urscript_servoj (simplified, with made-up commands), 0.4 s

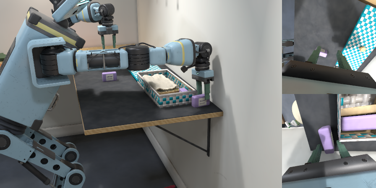R joints 124 20 -94 34 87 -89 8, 712 -320 46, 2 -10 -99, -9 99 -10, 50. L joints 152 67 -100 117 -73 100 -39, 435 335 181, -1 0 -100, 100 1 -1, 53. Torso joints 308. Base. Camera 5 -1652 590, 28 90 -33, 95 -31 -4
right: servoj([2.1609, 0.3553, -1.6376, 0.5850, 1.5249, -1.5480, 0.1456])
right: rq_move(139)
left: servoj([2.6494, 1.1732, -1.7486, 2.0382, -1.2686, 1.7391, -0.6858])
left: rq_move(133)
set_torso([0.308])
set_base([0.000, 0.000, 0.0000])

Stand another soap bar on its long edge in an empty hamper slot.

right: servoj([2.1624, 0.3500, -1.6360, 0.5832, 1.5241, -1.5511, 0.1485])
right: rq_move(166)
set_base([0.000, 0.000, 0.0002])
